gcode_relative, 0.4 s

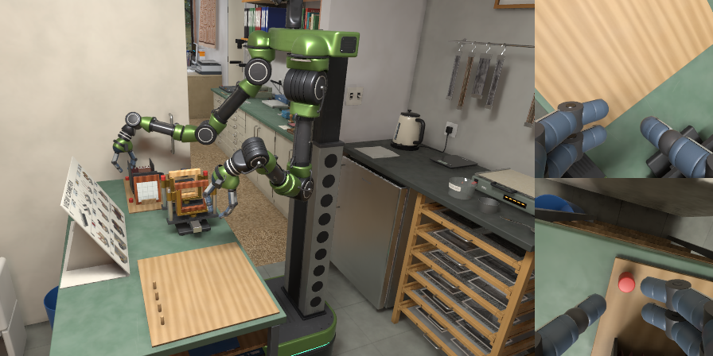R 675 -434 936, -1 0 -100, -94 -34 1, 27, tips 0 -23 146, 12 22 147, -12 21 147. L 432 327 1040, 26 1 -97, 74 -64 19, 25, tips 0 22 145, 12 -21 147, -12 -21 147. Base. Camera 723 1384 1605, -37 -85 -38, -92 39 4

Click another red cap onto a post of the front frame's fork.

T1 G91 G1 X-1.1 Y-0.3 Z-10.2 A0.0 B0.0 C0.0 S27.1
T2 G91 G1 X0.0 Y0.0 Z0.0 A0.0 B0.0 C0.0 S25.5
